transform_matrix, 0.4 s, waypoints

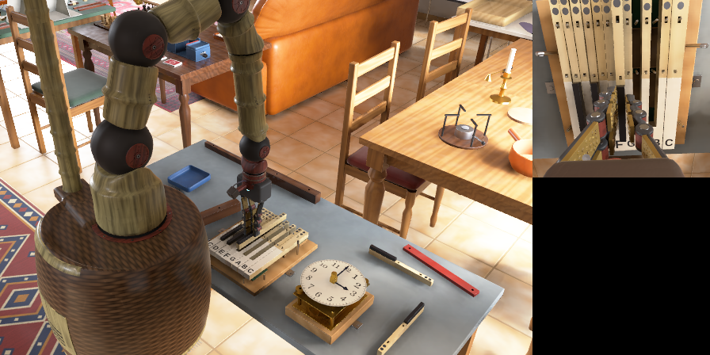R 412 27 89, -1 0 -100, 14 -99 0, 10. Base. Camera -385 -969 1095, 54 64 -54, 77 -64 2
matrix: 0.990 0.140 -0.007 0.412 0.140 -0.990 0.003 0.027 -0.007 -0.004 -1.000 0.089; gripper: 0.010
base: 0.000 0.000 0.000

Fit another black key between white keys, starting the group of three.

matrix: 0.990 0.140 -0.006 0.411 0.140 -0.990 0.003 0.027 -0.006 -0.004 -1.000 0.079; gripper: 0.000
